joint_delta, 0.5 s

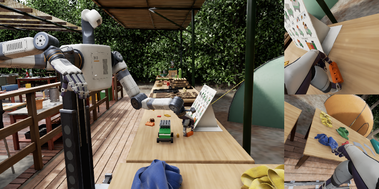R joints 82 115 -71 131 -92 61 -160, 359 -450 356, 0 0 -100, 100 0 0, 96, tips 15 -12 123, 21 106 124, 4 106 125, -13 107 122, -28 104 102. L joints 28 5 -23 72 -22 -97 89, 593 241 21, 0 1 -100, -29 -96 0, 41, tips 15 -7 125, 15 -83 126, 6 -44 73, -10 -40 65, -22 -39 59. Torso joints 728. Base. Camera 967 -1036 468, -47 87 -15, 88 47 -4

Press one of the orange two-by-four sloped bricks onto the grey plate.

L501501501510500491495483t500478498i501521497m500500494r500500495l501500496 B500500500
